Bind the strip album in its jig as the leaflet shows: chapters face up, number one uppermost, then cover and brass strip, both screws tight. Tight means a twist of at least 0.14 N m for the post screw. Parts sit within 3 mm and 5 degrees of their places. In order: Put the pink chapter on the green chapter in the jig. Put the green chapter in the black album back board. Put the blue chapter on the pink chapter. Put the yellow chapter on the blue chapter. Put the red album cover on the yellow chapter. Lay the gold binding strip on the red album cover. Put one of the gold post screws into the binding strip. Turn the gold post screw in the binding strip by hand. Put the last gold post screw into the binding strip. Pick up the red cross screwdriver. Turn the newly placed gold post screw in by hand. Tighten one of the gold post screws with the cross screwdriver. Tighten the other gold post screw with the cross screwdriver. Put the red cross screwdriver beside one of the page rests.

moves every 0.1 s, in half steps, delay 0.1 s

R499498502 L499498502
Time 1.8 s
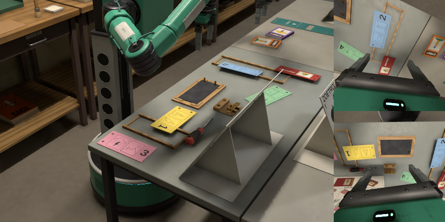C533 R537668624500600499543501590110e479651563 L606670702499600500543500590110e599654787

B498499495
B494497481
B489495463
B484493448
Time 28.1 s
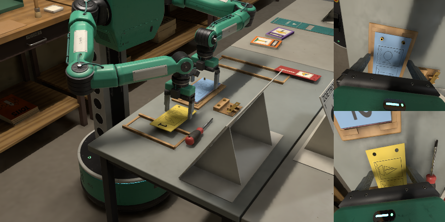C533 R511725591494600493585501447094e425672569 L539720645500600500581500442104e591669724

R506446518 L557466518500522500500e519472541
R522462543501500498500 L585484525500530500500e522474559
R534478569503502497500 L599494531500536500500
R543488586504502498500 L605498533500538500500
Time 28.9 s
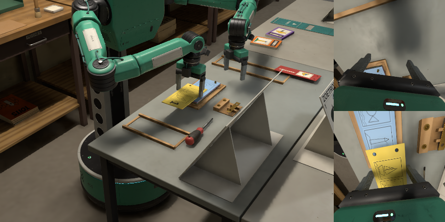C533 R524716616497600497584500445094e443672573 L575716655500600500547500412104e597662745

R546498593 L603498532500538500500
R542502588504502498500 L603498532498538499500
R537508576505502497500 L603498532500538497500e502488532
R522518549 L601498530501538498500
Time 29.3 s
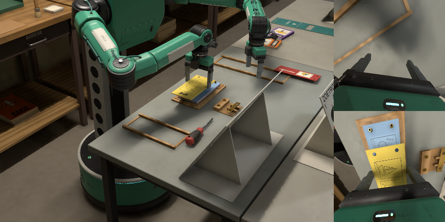C533 R534717635499600499582500443094e459675580 L598716662499600500520500402104e598661755

R508524519 L601496530501538498500
R499518504 L600496529500538500500
L601496530500538500500
R497498500 L601496530500540497500
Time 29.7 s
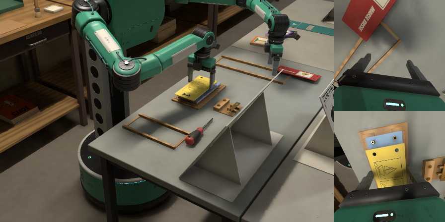C533 R536721640500600500582500443094e463678583 L620716668499600500493500400104e598659759

L601498530500540497500
L600498529501538498500e500490477
L601496530501538498500
L601494530501538498500
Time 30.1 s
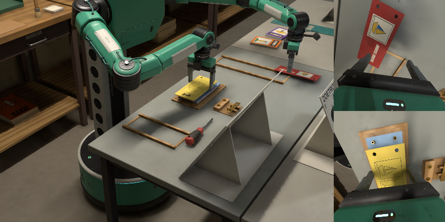C533 R536721640500600500582500443094e463678583 L642716674499600500465500406104e598658757

L596498528500538497500
L569512520500528497500
L537524512501516498500
L513520503
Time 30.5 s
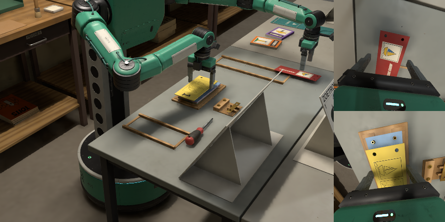C533 R536721640500600500582500443094e463678583 L660718679499600500444499417104e598658750

hold
hold
hold
hold
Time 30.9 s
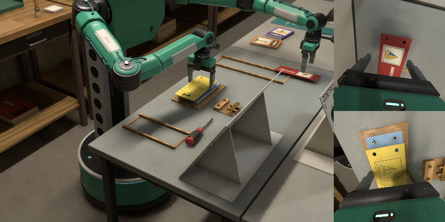C533 R536721640500600500582500443094e463678583 L661720679500600500443500418104e597659748

hold
L494496498
R497498497 L493496497
hold
hold
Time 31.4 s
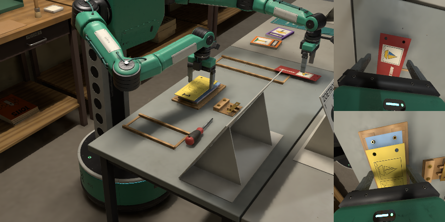C533 R536721639500600500582500443094e463678583 L661720679500600500443500418104e597659748

hold
R504500511 L494512498491500505500
R511502522 L491528495484500510500
R516502528 L491534498483498512500
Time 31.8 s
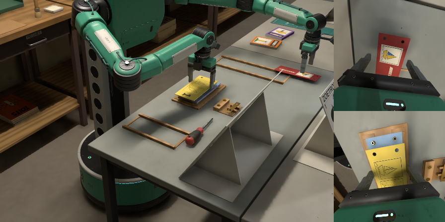C533 R537721641500600500582500443094e463678583 L660722678497600496443495418104e597660748

R516502525 L491530498484498510500
R509504515500502500500 L491520498489500507500
R502506507 L494512498
R499508502 L495504496
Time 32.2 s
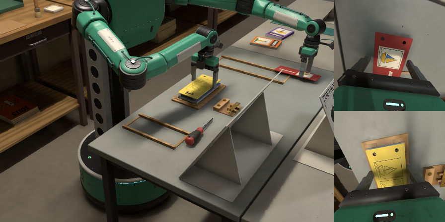C533 R540722645500600500582500442094e468678587 L659728678491599487444484418104e597665750

R497508500
R497506500
R497506500
hold
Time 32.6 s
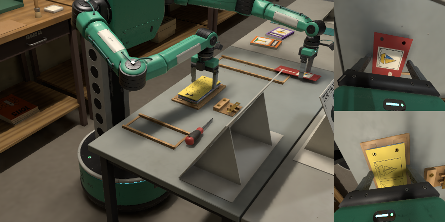C533 R540724645500600500582500442094e468679587 L659729677491599487444484418104e597665750

hold
L497498500500500500486
hold
hold
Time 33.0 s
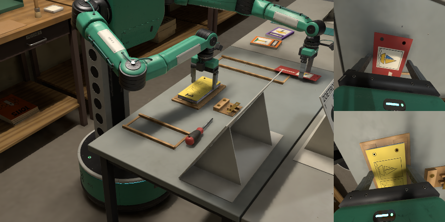C533 R540725645500600500582500442094e468680587 L659729678491599488444484418094e597665749

hold
hold
L497496500498500499496
hold
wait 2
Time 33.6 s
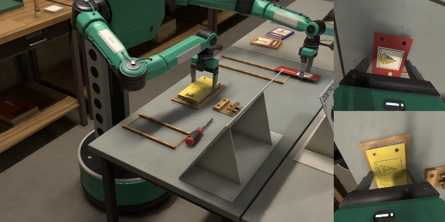C533 R540725645500600500582500442094e468680587 L659729677491599487444484419094e597665750

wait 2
R497502500
R497504500
hold
R498500499500500500514
R497500500500500500513
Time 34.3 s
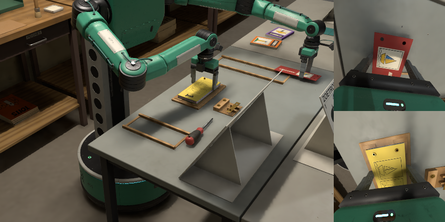C533 R540725645500600500582500442094e468680587 L659729677491599487444484419094e597665750

R497498500
hold
R497494500 L496494499
R497472497 L494470501
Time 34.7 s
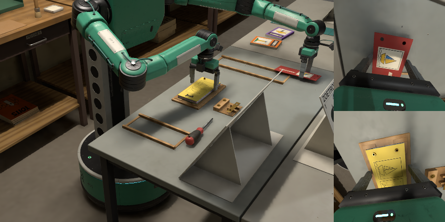C533 R540725645500600500582500442107e468680587 L659729677491599487444484419094e597665750

R496450492500504500460 L494444501e504472498
R493448471498530499460 L484438497500496500500
R489462447500562500468e474462472 L468448489502490501500
R486476422500586500500e458466463 L439468480503478500500
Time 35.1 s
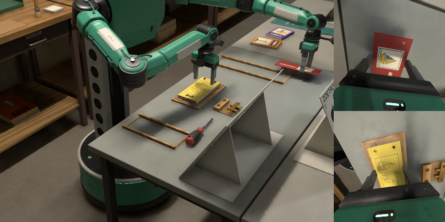C533 R539718643500600499577500436067e467676585 L658720677491599487445484418094e598661752

R486484406500598500500e448486466 L414484472503470497500
R484490402500604500500e446504472 L400494471503464497500
R484490402500606500500e449500474 L395496467503464500500
R484492402500606500500e454498478 L395498464502464501500
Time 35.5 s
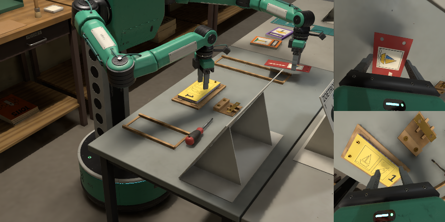C533 R537714624500600500518500402054e457672578 L643716672496599487462487408094e598660761

R484492402500604500500e454502481 L395500467502464501500
R484492402502604501500e460506486 L395500467504462501500
R484490402502606501500 L394498466504462501500
R485490401499606502500 L395498467504464501500
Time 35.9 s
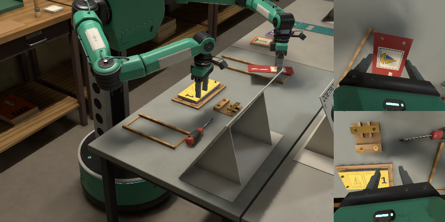C533 R534713603500600500444500417054e446672574 L621716666499599489489489401094e598660763

R483490399499606502500 L394498469503464500500
R484490402500604500500 L395498467502464501500e500500464
R482492404500604500500 L395498467503462503500
R485492403499606502500 L397498468503462503500
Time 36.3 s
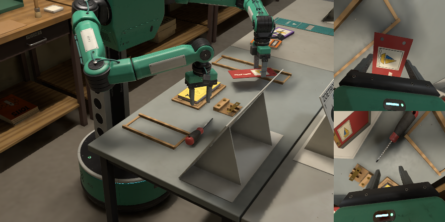C533 R531711582500600501402500480054e440672572 L599716659502600491515491402094e598661757

R486494409499600502500 L396498470503464503500
R490508433500574500500 L396498470503464503500
R492522462500544500500 L394498469503464503500
R497518485500518500500 L394498469503464503500e488508429
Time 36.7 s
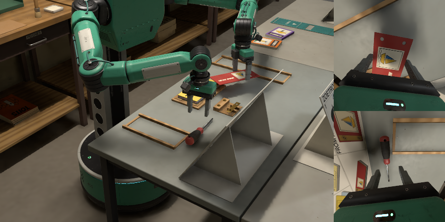C533 R528711564500600501412499547054e437672571 L577716652502600495541494409094e597662747

R498506496 L397498468503462503500e485506426
L396498470503462503500e482504424
L394500469502464504500
L395498467500464503500
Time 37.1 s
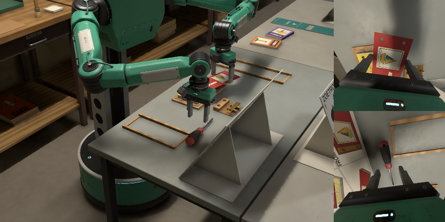C533 R528714562500600501416499554054e436673571 L555716646502600498565497424094e594664731

L402500472500466503500
L430512482500476503500
L463522491500486503500
L487518497
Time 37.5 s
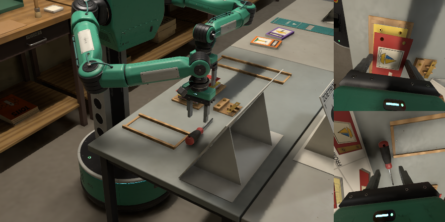C533 R528714561500600501415499553054e436673571 L536717640501600500580499440094e588667717

hold
hold
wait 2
L500498503
R501496506 L503498505
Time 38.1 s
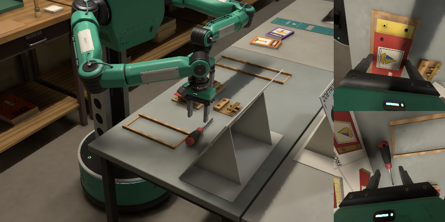C533 R528714562500600501415499553054e436673571 L534720639500600500582500442094e587668716

hold
hold
hold
L507500513
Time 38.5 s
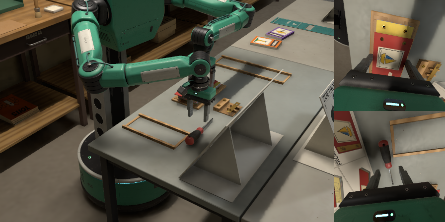C533 R528714562500600501415499553054e436673571 L535720640500600500582500442094e588668716

L514502524
L517502529
L514502527
L509504518
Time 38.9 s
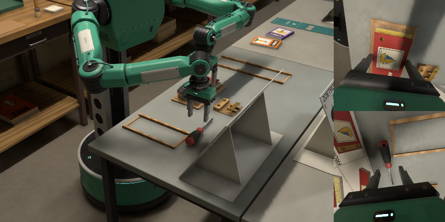C533 R528714562500600501415499553054e436673571 L538720644500600500582500442094e589669721

L505506509
L502508504501500498500
L500508503
L499506502
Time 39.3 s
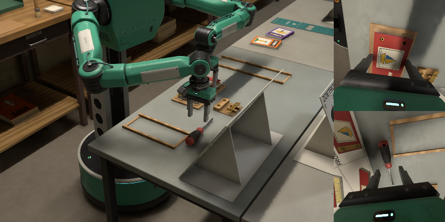C533 R528714562500600501415499553054e436673571 L539722645500600500582500442094e590669723

L499506502
hold
hold
hold
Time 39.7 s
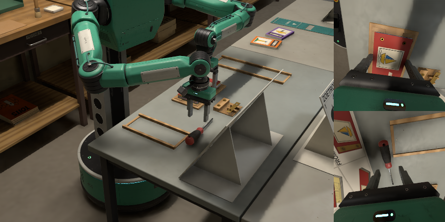C533 R528714562500600501415499553054e436673571 L539723645500600500582500442094e590670723

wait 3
L500500503500500500514
L500500503500500500513
hold
L499498502
L499494502
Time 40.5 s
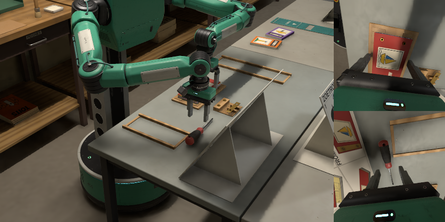C533 R528714562500600501415499553054e436673571 L539724645500600500582500442107e590670723

L501472498
L506452489500494500497
L524456463498460499500e496476479
L544472435498424499500e489482466
